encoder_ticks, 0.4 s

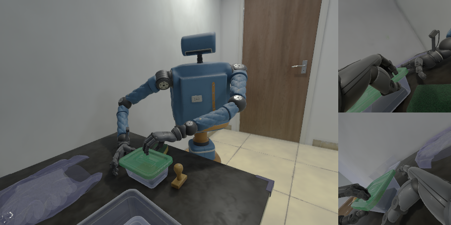R joints -31 62 0 98 46 26 91, 436 -445 41, 63 75 -19, 77 -63 5, 96, tips 17 -36 107, 32 129 106, 6 131 107, -20 131 104. L joints 66 -18 -95 55 -3 -2 75, 433 -362 77, 9 -65 -75, -29 71 -65, 21, tips 17 -30 123, 25 -68 124, 6 -66 125, -14 -64 121. Torso joints 373. Camera 1093 -287 442, -96 5 -28, 8 99 -9
1694,2750,2049,3159,2569,2339,3080,96,17,-36,107,32,129,106,6,131,107,-20,131,104,2801,1838,968,2676,2017,2026,2903,21,17,-30,123,25,-68,124,6,-66,125,-14,-64,121,373

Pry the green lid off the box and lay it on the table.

1722,2747,2024,3150,2562,2337,3083,96,17,-37,107,32,129,106,6,131,108,-21,130,104,2741,1841,1022,2739,1972,1888,2878,32,17,-23,123,26,-73,124,6,-71,125,-15,-71,121,373
